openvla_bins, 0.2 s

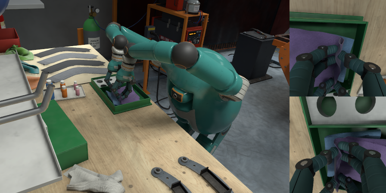R -164 -46 1240, -20 92 35, 83 -3 56, 0, tips 0 -7 144, 12 9 145, -12 8 146. L -121 -2 1174, -27 85 44, -82 3 -57, 0, tips 0 8 143, 12 -8 145, -12 -8 145. Base. Camera 654, 7 -86 -51

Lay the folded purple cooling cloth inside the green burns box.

124 133 128 125 125 132 0 128 128 128 128 128 128 128 128 128 124 133 128 125 125 133 0 128 128 128 128 128 128 128 128 128 128 128 128
